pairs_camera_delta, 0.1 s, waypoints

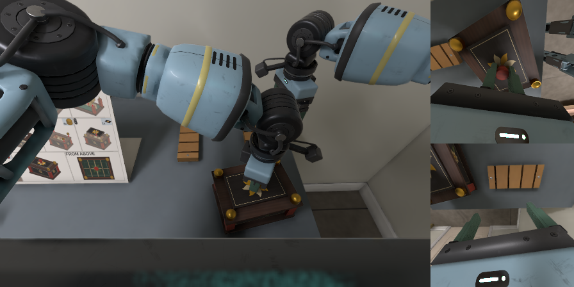R 187 -82 572, 0 64 77, -24 -74 63, 100. L 98 90 496, -1 64 77, -42 70 -58, 24. Base. Head 0 50. Camera 541, 0 -64 -76

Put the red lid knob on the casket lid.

R: position x=-1 y=+1 z=+0 rotation rx=-0.2 ry=+0.0 rz=+0.0 | L: position x=-1 y=+1 z=+1 rotation rx=+0.0 ry=+0.0 rz=+0.4 grip=-24 | base forward=+0 left=+0 turn_left=+0.0 | head pan=+0.2 tilt=-0.1
